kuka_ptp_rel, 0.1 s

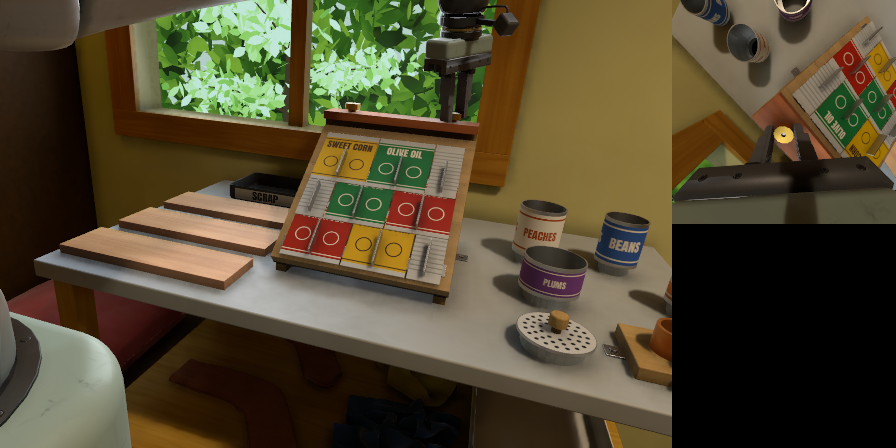R joints 13 69 -12 21 12 80 107, 780 -206 248, 17 -5 -98, -81 57 -17, 28. Torso joints 576. Base. Camera -46 -257 326, 90 27 -34, 31 -95 6

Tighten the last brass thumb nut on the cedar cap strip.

PTP_REL {A1 -0.05, A2 0.25, A3 -0.46, A4 -0.49, A5 0.42, A6 0.33, A7 4.85}
GRIP(0.0)
